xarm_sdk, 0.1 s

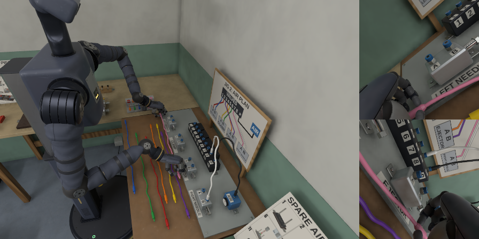R 453 -232 44, 22 -54 -81, 97 8 22, 1, tips 18 34 107, 19 56 108, 6 44 66, -10 42 58, -22 41 53. L 436 275 21, 22 2 -98, -97 -7 -22, 1, tips 18 -34 107, 19 -56 108, 6 -45 63, -10 -42 56, -22 -42 51. Base. Camera 304 -762 843, 19 75 -63, 98 -21 4
right.set_servo_cartesian([452.5, -232.2, 44.1, 165.0, 32.6, 86.2])
right.set_gripper_position(12)
right.move_thumb(17.7, 33.8, 106.6)
right.move_index(19.0, 56.0, 108.1)
right.move_middle(6.2, 44.3, 65.6)
right.move_ring(-10.3, 41.6, 58.2)
right.move_little(-21.7, 40.9, 53.2)
left.set_servo_cartesian([435.9, 275.0, 20.5, -167.5, 0.2, -85.7])
left.set_gripper_position(8)
left.move_thumb(17.7, -34.2, 106.6)
left.move_index(18.5, -55.5, 108.4)
left.move_middle(6.5, -44.8, 63.0)
left.move_ring(-10.0, -42.5, 56.0)
left.move_little(-21.9, -41.9, 50.6)
base.move(0.0, 0.0, 0.0)

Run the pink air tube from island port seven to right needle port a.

right.set_servo_cartesian([455.1, -231.2, 33.9, 165.1, 32.6, 86.2])
right.set_gripper_position(0)
right.move_thumb(17.9, 36.8, 105.5)
right.move_index(19.4, 52.6, 105.8)
right.move_middle(6.2, 44.3, 65.3)
right.move_ring(-10.3, 41.6, 59.2)
right.move_little(-20.5, 40.6, 53.2)
left.set_servo_cartesian([439.3, 275.6, 10.8, -167.5, 0.2, -85.7])
left.set_gripper_position(0)
left.move_thumb(17.5, -40.2, 104.3)
left.move_index(19.5, -49.8, 105.1)
left.move_middle(6.5, -44.5, 63.5)
left.move_ring(-10.1, -42.7, 56.0)
left.move_little(-21.5, -42.0, 50.5)
